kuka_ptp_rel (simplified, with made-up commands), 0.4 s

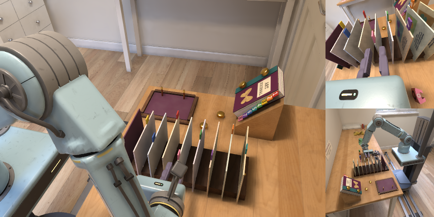R joints -3 53 -15 106 -56 -115 -121, 557 127 111, 0 99 -17, 100 0 1, 18. Torso joints 494. Base. Camera 653 -213 611, -26 70 -66, 95 29 -6

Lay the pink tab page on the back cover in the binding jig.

PTP_REL {A1 -2.19, A2 0.04, A3 0.48, A4 1.28, A5 1.13, A6 1.85, A7 -1.79}
